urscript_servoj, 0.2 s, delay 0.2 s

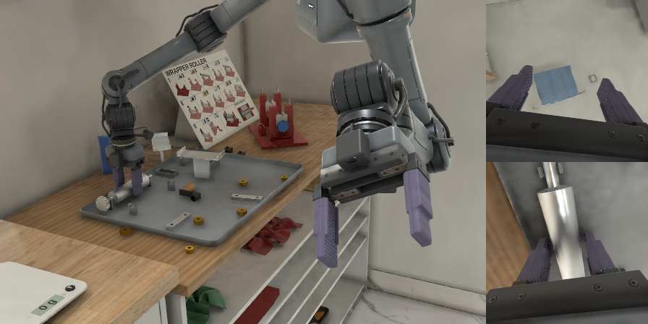R joints 51 29 -71 52 -66 -24 46, 529 -275 881, 0 0 -100, -83 56 0, 49. L joints -20 0 66 134 0 -70 -10, 161 702 1208, 19 82 -54, -77 47 44, 94. Torso joints 626. Base. Camera 331 1212 1499, -8 -93 -35, -99 10 -4
servoj([0.8872, 0.5001, -1.2460, 0.9109, -1.1511, -0.4232, 0.8115]) # right
rq_move(122) # right
servoj([-0.3465, -0.0029, 1.1547, 2.3392, -0.0014, -1.2228, -0.1717]) # left
rq_move(0) # left
set_torso([0.626])
set_base([0.000, 0.000, 0.0000])

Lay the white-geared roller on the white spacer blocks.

servoj([0.8894, 0.5061, -1.2423, 0.9241, -1.1606, -0.4262, 0.8195]) # right
rq_move(255) # right
servoj([-0.3473, -0.0030, 1.1538, 2.3394, -0.0003, -1.2226, -0.1716]) # left
set_base([0.000, 0.000, -0.0002])
